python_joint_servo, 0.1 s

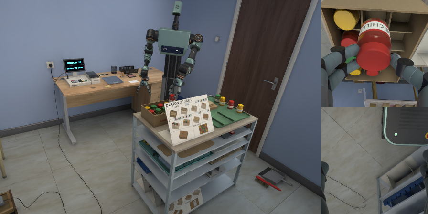R joints -52 11 113 8 -60 -90, 98 -279 801, 0 1 -100, -9 100 1, 126, tips 0 -75 146, 12 74 147, -12 74 147. L joints 38 -10 70 5 -93 -129, 654 97 1057, 24 -25 -94, 72 70 -1, 38, tips 0 28 145, 12 -28 146, -12 -27 146. Torso joints 886. Base. Camera 2294 204 1751, -89 -11 -45, -17 98 9
right.servo_j([-0.916, 0.190, 1.966, 0.144, -1.042, -1.578])
right.gripper.move(0.126)
right.move_thumb(0.000, -0.075, 0.146)
right.move_index(0.012, 0.074, 0.147)
right.move_middle(-0.012, 0.074, 0.147)
left.servo_j([0.668, -0.181, 1.220, 0.088, -1.628, -2.257])
left.gripper.move(0.038)
left.move_thumb(0.000, 0.028, 0.145)
left.move_index(0.012, -0.028, 0.146)
left.move_middle(-0.012, -0.027, 0.146)
torso.move(0.886)
base.move(0.000, 0.000, 0.000)

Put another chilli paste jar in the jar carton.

left.servo_j([0.667, -0.178, 1.205, 0.090, -1.612, -2.260])
left.gripper.move(0.023)
left.move_thumb(0.000, 0.007, 0.138)
left.move_index(0.012, -0.011, 0.141)
left.move_middle(-0.012, -0.010, 0.141)
